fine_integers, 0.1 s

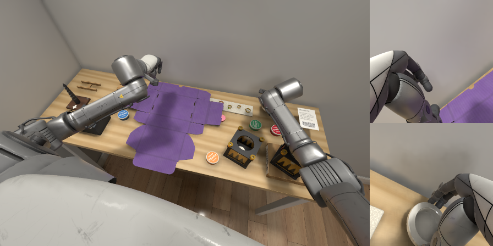R 802 -139 843, 0 -5 -100, 100 -4 0, 75, tips 11 6 134, 26 96 135, 7 98 135, -11 45 62. L 616 382 993, 30 8 -95, -95 -7 -31, 14, tips 16 -29 122, 18 -72 124, 6 -47 80, -11 -44 71. Base. Head 24 56. Camera 121 31 1510, 51 22 -83, 40 -92 0
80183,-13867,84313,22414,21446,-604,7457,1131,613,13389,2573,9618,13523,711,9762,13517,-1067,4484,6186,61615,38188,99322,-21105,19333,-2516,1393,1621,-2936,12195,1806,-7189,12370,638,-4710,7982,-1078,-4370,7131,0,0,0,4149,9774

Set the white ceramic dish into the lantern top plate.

78930,-13531,87200,21386,21900,314,5993,1232,2912,13273,2461,8506,13525,699,8546,13408,-1066,4535,6068,61585,38182,99344,-21103,19331,-2518,1344,1627,-2940,12193,1800,-7177,12371,631,-4713,7995,-1078,-4387,7170,12,-7,-3,4128,9774
